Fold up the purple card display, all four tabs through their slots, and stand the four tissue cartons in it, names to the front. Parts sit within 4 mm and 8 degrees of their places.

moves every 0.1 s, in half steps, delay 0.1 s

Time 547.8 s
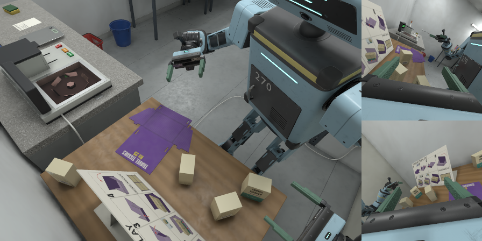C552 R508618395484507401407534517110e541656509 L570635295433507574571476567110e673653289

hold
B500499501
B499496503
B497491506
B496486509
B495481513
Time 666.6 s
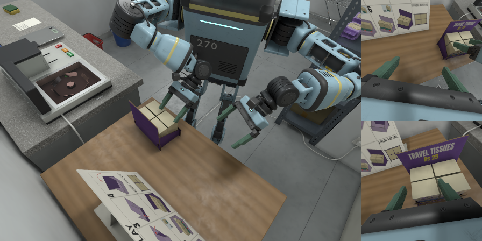C552 R494654384443564449433500574080e460582426 L544641353432571479471500596110e656606382

R540436532500498500500e520456505
R533426524500492500530e525430518
R516414505500486500500e500422534
R499408488500482500500e473434546
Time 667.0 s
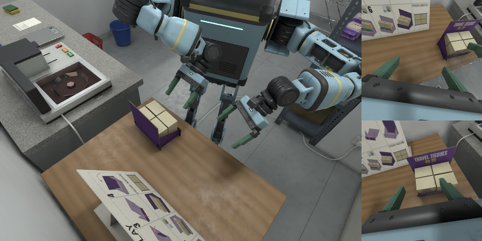C552 R502640390445564446430500571095e464572428 L544641353432570479471500596110e656606382

R485402477500480500500e459444554
R482400471500478500500e454452559
R480400471500478500500e454462559
R478402473498478500500e452472559
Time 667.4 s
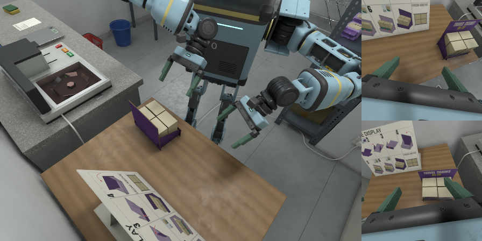C552 R499618385454564438420500560110e456559439 L544641353432571479471500596110e656606382

R472404474498476500500e448480563
R461408478500474502500e446488565
R447414485498472502500e431500576
R434428494498470500500
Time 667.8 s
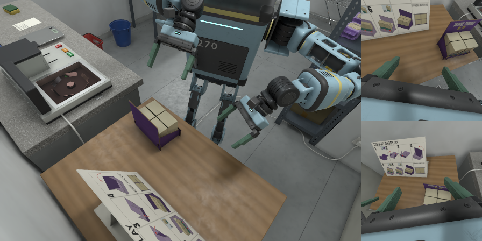C552 R492598380466563431410500544110e445554453 L544641353432570479471500596110e656606382

R420448505500472500500
R411468513500472500500
R406486522498474500500
R406496532498476500500e438562596
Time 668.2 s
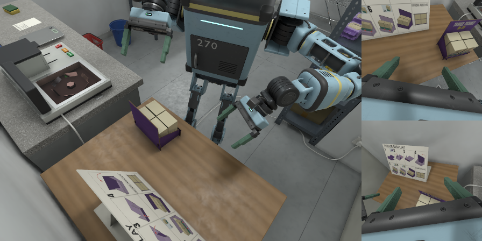C552 R474588381482563424403500524110e429561471 L544641353432571479471500596110e656606382

R411500543498476500500e450562601
R419500553498476500500e460564604
R436500570500476500500
R453498581500478500500
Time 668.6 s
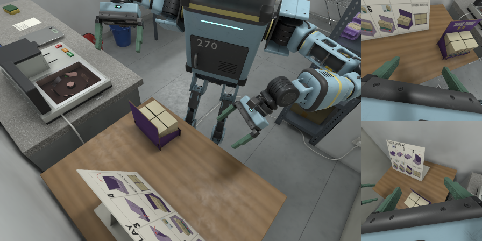C552 R456587392496562421400501506110e417575493 L544641353432570479471500596110e656606382

R472500572500482502500
R485500555500486502500
R494502530500492500500
hold
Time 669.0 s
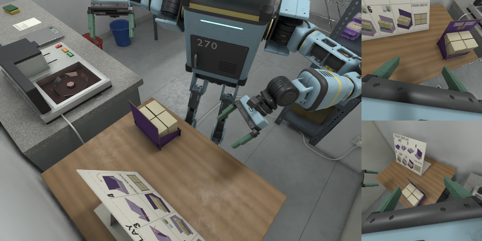C552 R450587406505561421400500494110e414586510 L544641353432570479471500596110e656606382

R500500500
hold
hold
hold
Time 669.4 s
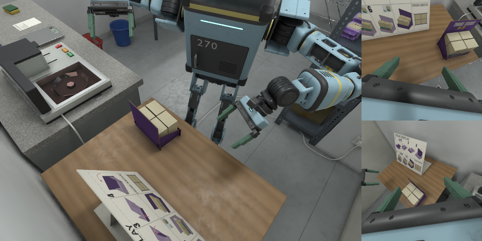C552 R450587406505561421400500493110e414587511 L544641353432571479471500596110e656606382

hold
hold
hold
hold
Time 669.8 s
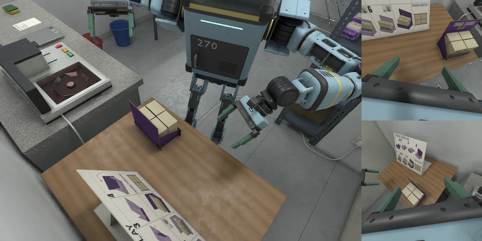C552 R450587406505561421400500493110e414587511 L544641353432571479471500596110e656606382

done
